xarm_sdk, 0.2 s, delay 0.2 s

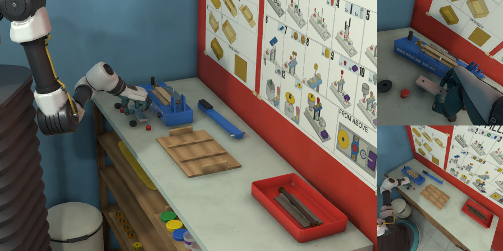R 424 -392 21, 21 -7 -98, 45 -88 16, 12, tips 18 27 107, 18 64 109, 6 44 64, -10 42 57, -22 41 52. Base. Camera -1464 -777 859, 90 10 -42, 11 -99 0
arm.set_servo_cartesian([423.7, -392.3, 20.9, 170.8, -8.7, 28.4])
arm.set_gripper_position(104)
arm.move_thumb(17.9, 27.3, 107.5)
arm.move_index(17.7, 63.8, 108.9)
arm.move_middle(6.4, 44.3, 63.5)
arm.move_ring(-9.9, 41.6, 56.5)
arm.move_little(-21.5, 41.2, 51.5)
base.move(0.0, 0.0, 0.0)

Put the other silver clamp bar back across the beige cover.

arm.set_servo_cartesian([441.6, -403.3, 77.5, 170.8, -8.8, 28.5])
arm.set_gripper_position(0)
arm.move_thumb(18.3, 37.3, 102.8)
arm.move_index(19.7, 52.2, 103.4)
arm.move_middle(6.4, 44.6, 62.8)
arm.move_ring(-10.5, 42.1, 55.7)
arm.move_little(-21.2, 41.0, 51.6)
base.move(0.1, 0.1, 0.0)
